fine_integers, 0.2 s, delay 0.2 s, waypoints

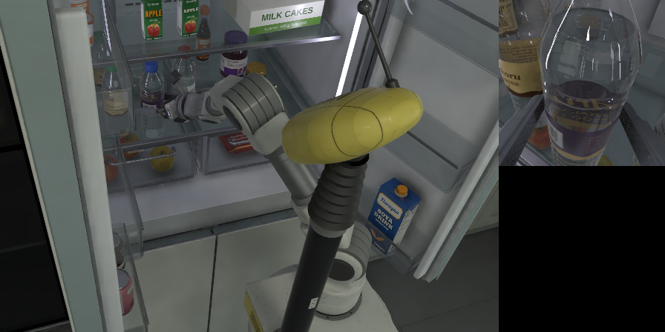R 632 250 92, 77 44 -46, 50 -87 0, 80. Camera -501 491 1001, 64 -32 -70, -35 -93 10
63220,24997,9233,-23901,-6303,-14587,8000

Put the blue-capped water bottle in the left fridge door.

63200,24997,9284,-23976,-6315,-14500,2436
